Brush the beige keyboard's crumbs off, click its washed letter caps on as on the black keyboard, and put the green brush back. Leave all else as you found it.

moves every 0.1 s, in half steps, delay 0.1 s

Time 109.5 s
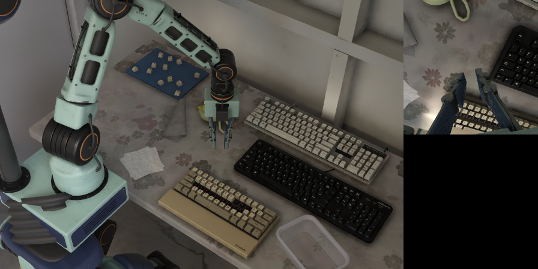C545 R512813555500600499600500504023e445687545

R479500628503444500500e492520539
R478500627503446500500
R476502631503444500500
R478500624500446500500
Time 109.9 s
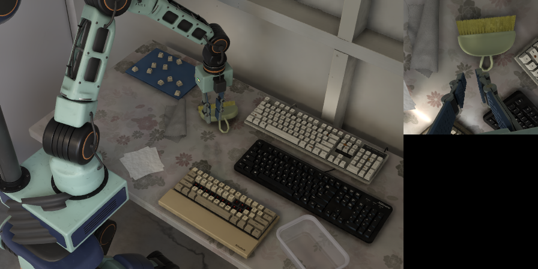C545 R507813584500600500589500545023e443691554

R478500624500446500500
R478502627503444500500
R479502626503446500500e506548548
R479508626503450500500e507558552
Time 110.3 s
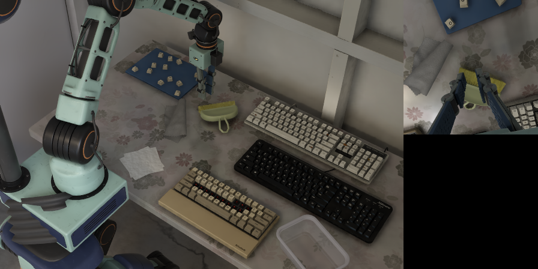C545 R502813612500600499563501578023e444699563

R478520621503456500500
R484526605503466500500
R486530591502474499500
R490526560502484499500
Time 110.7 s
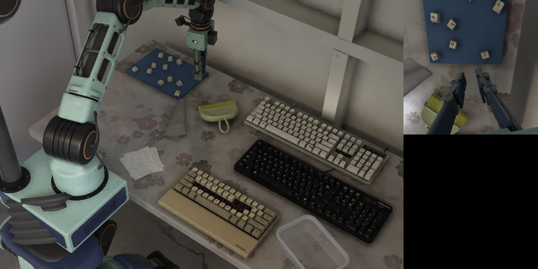C545 R498816638499600499533501594023e447714575

R495518536503492500500
R500508517
R501504504503500500500
hold
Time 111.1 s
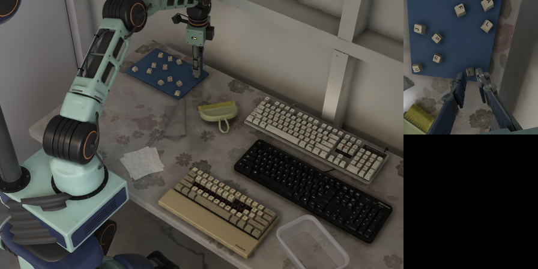C545 R496821647500600499526501597023e448722580

hold
R499502498500502500500
R499504498500506500500
R499508498500506500500
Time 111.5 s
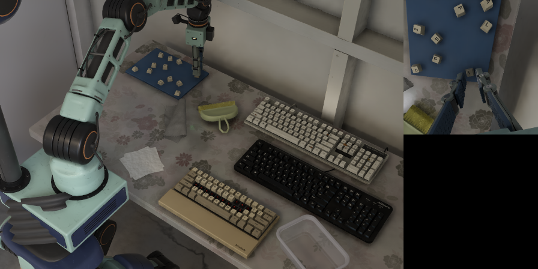C545 R496821647500600500526500597023e448722580

R499512498500506500500
R499512498
R499508498
hold
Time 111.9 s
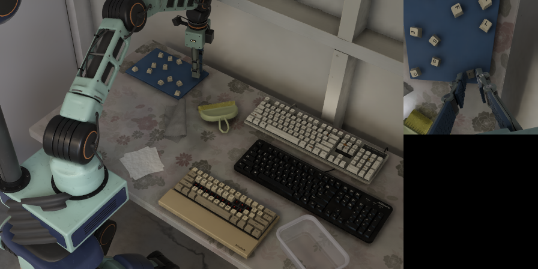C545 R496823647500600500530500595023e448722580

hold
R500500500500500500477
hold
hold
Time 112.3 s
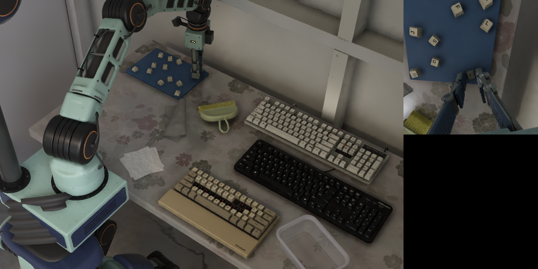C545 R496823647500600500530500595022e448722580

hold
hold
hold
hold
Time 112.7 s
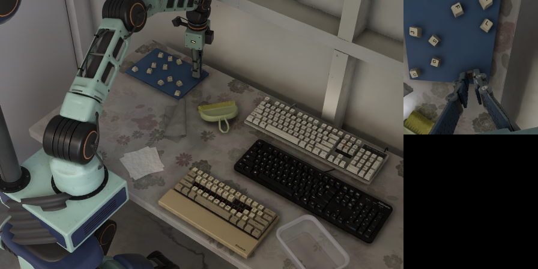C545 R496823647500600500530500595012e448722580

hold
R500496500
R500492500
R502482499
R501476492500504500500
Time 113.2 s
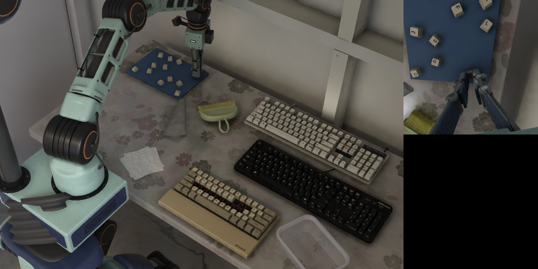C545 R496823647500600500530500595012e448722580

R506470471500512500500
R509468448500520500500
R517470422500532500500
R521478402497542500500e482438459
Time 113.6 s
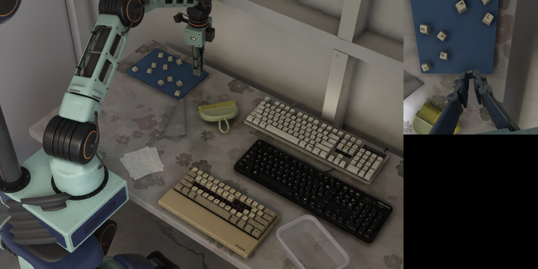C545 R497816641500600501538499592012e446714576

R524486385497548500500e482440456
R521492382498548501500e486448455
R525498376498550501500
R524500379498550501500
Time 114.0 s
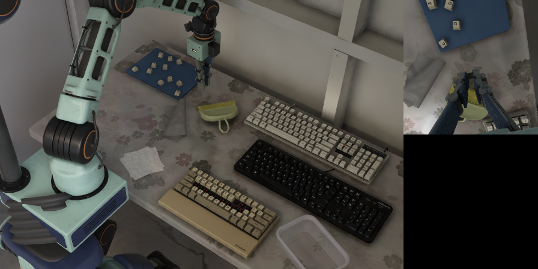C545 R502813617500600501568499574012e443701566

R526500381497552500500
R526500378497552500500
R524500379498550501500
R524500379498548501500e503478468
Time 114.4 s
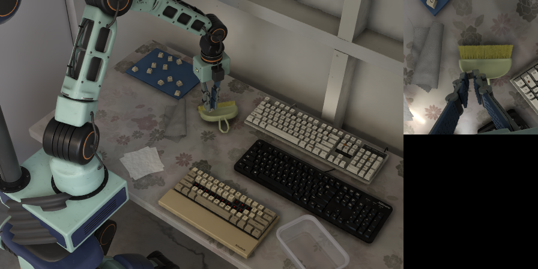C545 R507813589500600501591499542012e443692555

R526500378497550500500
R526500378497552500500
R526500378498552501500
R525500376500550500500
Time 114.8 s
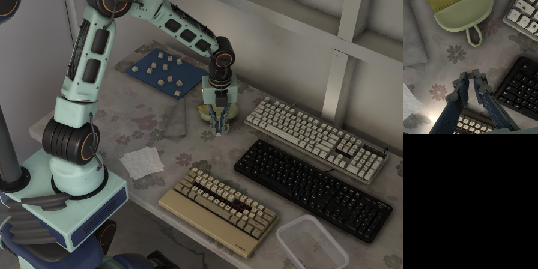C545 R513813563500600500600500505012e445688548

R525500376499550498500
R525500376497550500500e527502482
R524506379498546501500e533508488
R525512384498542501500
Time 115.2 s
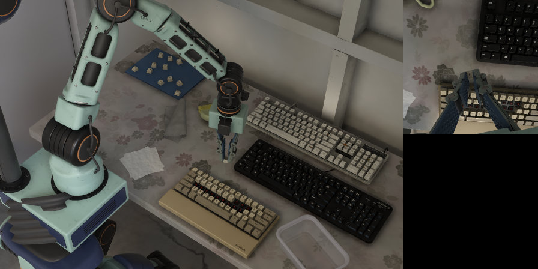C545 R518813535500600501594500466012e450687541

R522516396500534500500
R520518413499524498500
R513516438497516500500
R508510461497510500500
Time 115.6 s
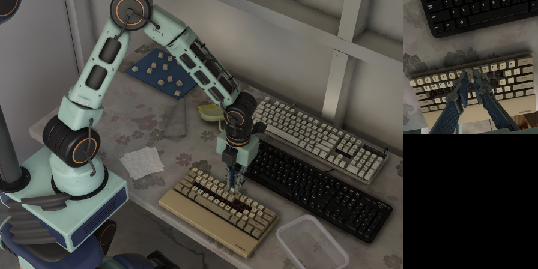C545 R522816512500600501582501443012e460689536

R504506482
hold
hold
hold
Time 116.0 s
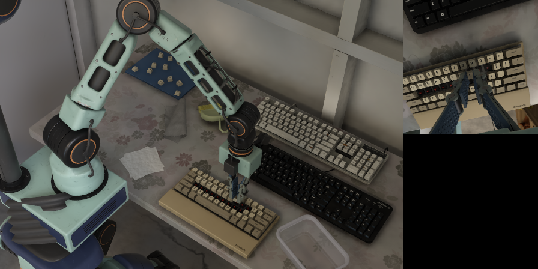C545 R523818507500600500580500439012e463691536

R500502500
R500504500
R501508502
R501510502
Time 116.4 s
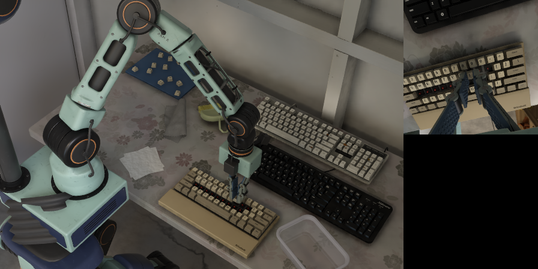C545 R523818507500600500580500439012e463691536

R500510500
R500508500500500500510
R500504500500500500508
hold
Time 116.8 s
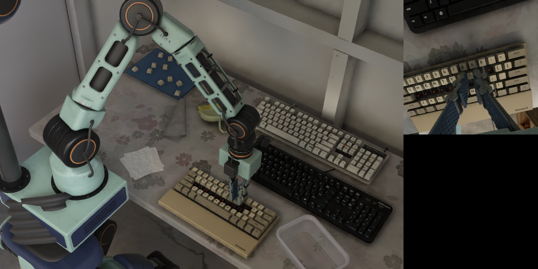C545 R523820507500600500580500439016e464692536

hold
hold
R501496502
R501492502500500500480
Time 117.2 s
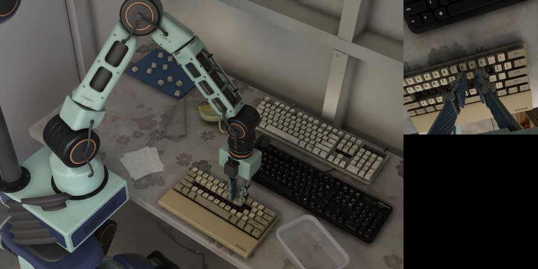C545 R523820507500600500580500439020e464692536

hold
R500498500
hold
hold
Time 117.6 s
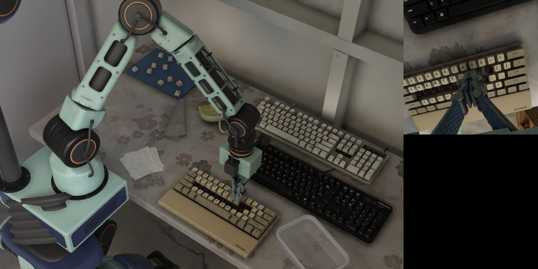C545 R524819507500600500580500439000e464691536

R500508500
R500516500
R500518500
R500516500
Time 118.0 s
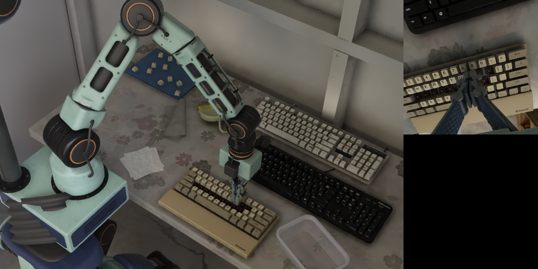C545 R524821507500600500580500439000e465692536

R500518500
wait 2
R500510500
R500502503
R496488511500504500500e484494509
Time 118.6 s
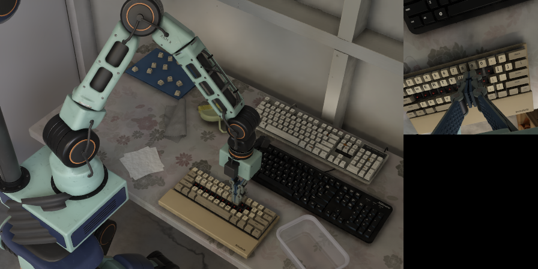C545 R524821507500600500580500439000e465692536

R489472526500508500517e471486514
R480464550500516500500e454482522
R471468574500524500500
R462478599500532500500
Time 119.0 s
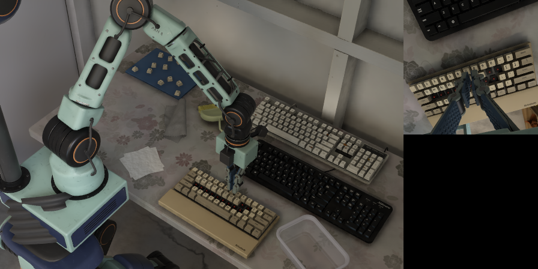C545 R521815515500600500574500432012e459690539

R457488612500538500500
R453496620500540503500e437502552
R454500622500540503500e439510556
R454502622500542500500e440514550
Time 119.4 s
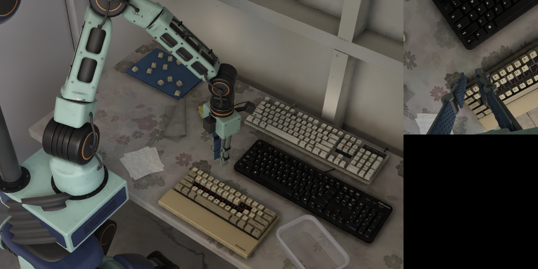C545 R511813540500600499552500415023e444688548

R453500620502542499500e439516546
R453500620501540502500e442520546
R453500620501540502500e445526546
R454500622501540502500e445530546
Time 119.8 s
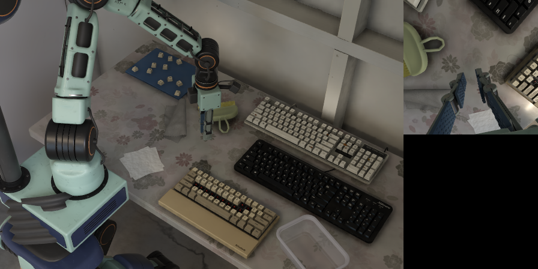C545 R501813567500600499524499403023e431692559

R454500619502540499500
R456502618502540499500
R453504620501540502500
R453510618501538502500e462548543
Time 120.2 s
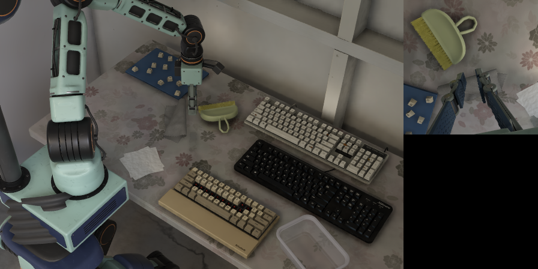C545 R491813594501600499493499400023e418699569

R458518614503534500500e467552542
R463526600502526499500
R468530581502520499500
R478526557503512500500
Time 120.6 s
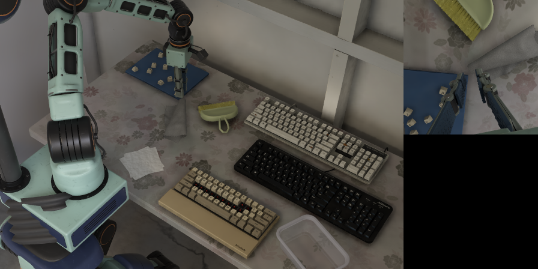C545 R482817617501600499471499404023e411711578

R488518537503506500500
R499508516
hold
R500500500
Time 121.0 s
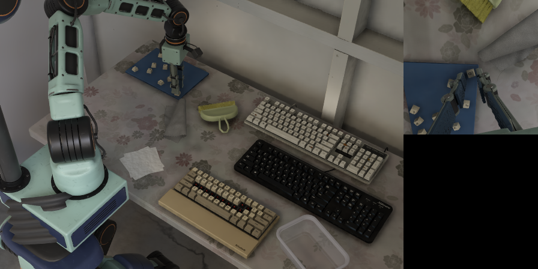C545 R480821624500600500467500406023e410716582

hold
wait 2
R502502499
R500506500500496500500
R500512500
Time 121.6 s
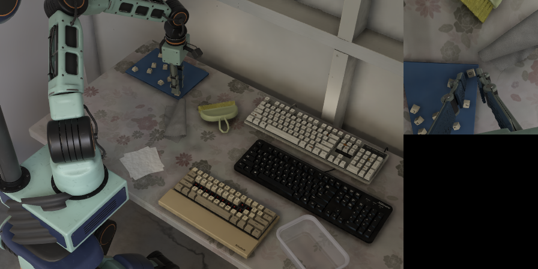C545 R480821624500600500467500406023e410716582

R499512498500496500500
R500510500
R500508500
hold
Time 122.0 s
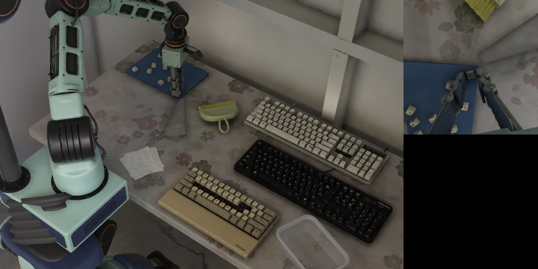C545 R479823624500600500470500405023e411716582

hold
R502498499500500500477
hold
R500500500
